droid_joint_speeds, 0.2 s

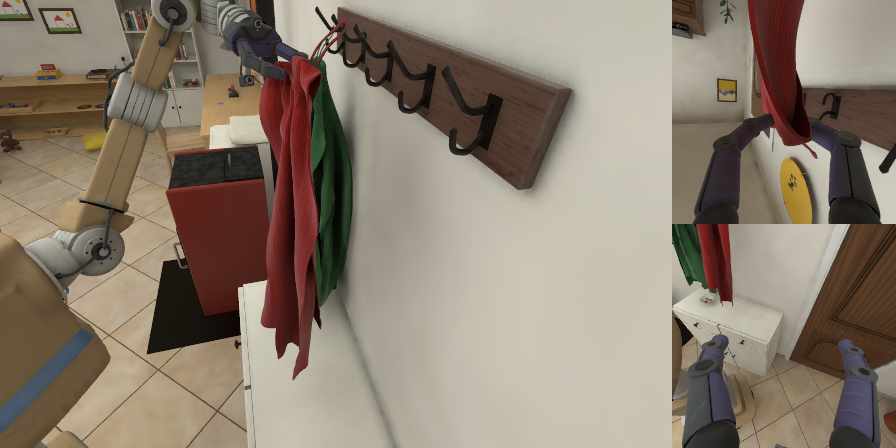R joints 78 74 -17 131 -71 31 -165, 330 -228 1498, 46 75 -47, 88 -46 12, 126, tips 0 -74 146, 0 74 147. L joints 16 134 22 52 -64 65 6, 335 514 1772, 90 -36 -25, 34 93 -13, 19, tips 0 18 145, 0 -18 146. Torso joints 751. Camera 659 78 1900, -39 70 -60, 87 50 2

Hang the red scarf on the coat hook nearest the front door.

[-0.01, 0.01, 0.01, 0.01, 0.01, 0.01, 0.00, 0.00, 0.000, 0.000, 0.000, 0.000, 0.000, 0.000, -0.36, -0.27, 0.95, 0.65, 0.15, -0.92, 0.64, 0.97, 0.000, 0.000, 0.000, 0.000, 0.000, 0.000, 0.000]
